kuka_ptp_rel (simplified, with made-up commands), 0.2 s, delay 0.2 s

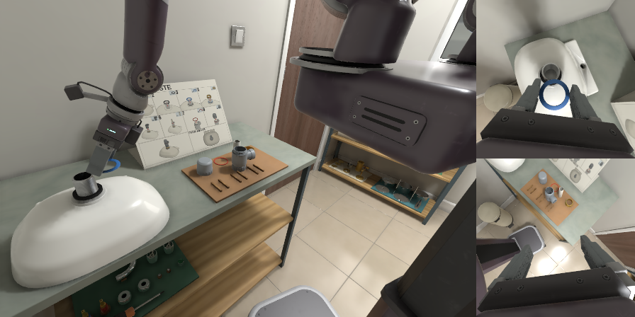R joints 8 -6 16 143 59 26 44, 318 -138 419, 26 35 -90, 94 -31 15, 94. L joints 46 29 64 71 -124 20 -29, 318 548 188, 10 51 -86, 97 -24 -3, 57. Torso joints 914. Camera -181 443 458, 78 -37 -50, -39 -92 6

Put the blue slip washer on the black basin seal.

R: PTP_REL {A1 0.05, A2 0.01, A3 0.01, A4 -0.01, A5 0.00, A6 0.02, A7 -0.04}
L: PTP_REL {A1 1.11, A2 2.46, A3 -3.47, A4 0.32, A5 2.43, A6 -0.58, A7 -3.09}
L: GRIP(49.3)
